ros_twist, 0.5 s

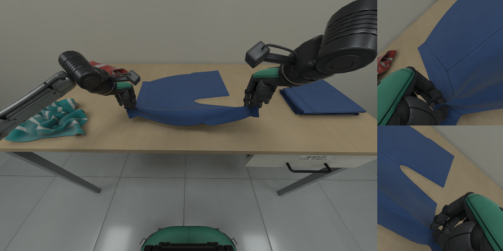R 482 -187 953, 0 1 -100, 100 0 0, 0, tips 17 48 121, 25 57 126, 4 55 124, -12 50 122, -28 52 109. L 566 220 873, 0 0 -100, -100 0 0, 0, tips 16 -45 121, 18 -59 126, 4 -56 125, -13 -51 121, -28 -53 109. Base. Head 0 35. Camera 190 0 1196, 66 0 -75, 0 -100 0

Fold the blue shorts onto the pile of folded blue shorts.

right_twist: {linear: {x: 0.003, y: 0.001, z: 0.097}, angular: {x: 0.00, y: 0.00, z: 0.00}}
right_gripper: {position: 0.000}
right_thumb: {thumb_x: 0.000, thumb_y: 0.000, thumb_z: 0.000}
right_index: {index_x: 0.000, index_y: 0.000, index_z: 0.000}
right_middle: {middle_x: 0.000, middle_y: 0.000, middle_z: 0.000}
right_ring: {ring_x: 0.000, ring_y: 0.000, ring_z: 0.000}
right_little: {little_x: 0.000, little_y: 0.000, little_z: 0.000}
left_twist: {linear: {x: -0.031, y: -0.001, z: 0.067}, angular: {x: 0.00, y: 0.00, z: 0.00}}
left_gripper: {position: 0.000}
left_thumb: {thumb_x: 0.000, thumb_y: 0.000, thumb_z: 0.000}
left_index: {index_x: 0.000, index_y: 0.000, index_z: 0.000}
left_middle: {middle_x: 0.000, middle_y: 0.000, middle_z: 0.000}
left_ring: {ring_x: 0.000, ring_y: 0.000, ring_z: 0.000}
left_little: {little_x: 0.000, little_y: 0.000, little_z: 0.000}
cmd_vel: {linear: {x: 0.000, y: 0.000}, angular: {z: 0.000}}
head: {pan: 0.00, tilt: 0.00}
